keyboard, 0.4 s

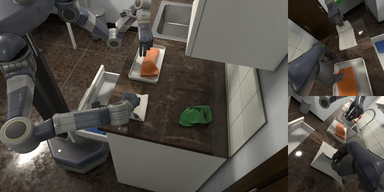R -47 759 526, 5 98 19, 23 -19 95, 0, tips 15 41 123, 23 56 125, 6 55 124, -10 43 56, -22 42 51. L 13 697 853, 1 100 -9, -14 9 99, 34, tips 15 -22 124, 24 -71 125, 7 -71 125, -10 -40 66, -21 -39 59. Base. Camera 1761, 3 79 62, 100 -3 0

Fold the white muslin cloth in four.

R> d6 r2 w31 k11 q1 j3
